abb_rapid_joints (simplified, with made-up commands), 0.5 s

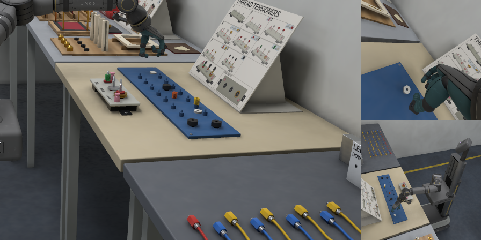R joints 115 -66 95 72 81 57 -25, 608 239 61, 4 0 -100, 97 24 4, 19, tips 13 17 90, 14 61 92, 5 36 62. Torso joints 439. Base. Camera 35 -1536 470, 34 89 -31, 94 -33 8
MoveAbsJ [114.6,-66.1,94.5,72.1,80.8,56.8,-24.7], v10, fine, tool0;
g_MoveTo 18.9;
Set_thumb [13.5,17.2,90.5];
Set_index [14.1,60.9,91.7];
Set_middle [4.8,36.4,62.2];
Set_torso [438.6];
Set_base [0.0,0.0,0.0];

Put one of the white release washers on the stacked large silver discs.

MoveAbsJ [115.8,-67.3,96.1,70.6,82.0,55.4,-24.9], v30, fine, tool0;
g_MoveTo 19.2;
Set_thumb [13.5,16.4,91.1];
Set_index [14.1,61.0,91.6];
Set_middle [4.8,36.4,62.3];
Set_base [0.0,-0.1,0.0];
